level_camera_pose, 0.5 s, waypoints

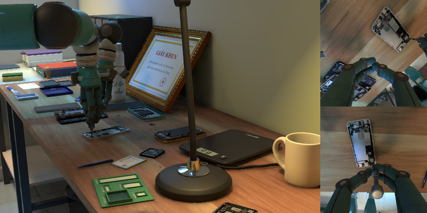R -200 327 1178, 0 100 0, 51 0 -86, 4, tips 0 -11 144, 12 10 146, -12 11 145. L -202 335 1324, -20 95 -24, -33 -29 -90, 0, tips 0 5 144, 12 -3 146, -12 -4 145. Base. Camera 391, -1 25 97, 100 2 0
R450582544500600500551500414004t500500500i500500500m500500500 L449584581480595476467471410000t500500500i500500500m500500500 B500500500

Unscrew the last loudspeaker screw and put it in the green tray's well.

R450581544500600500551500414000t500520489i500482491m500483492 L450584581t500499500
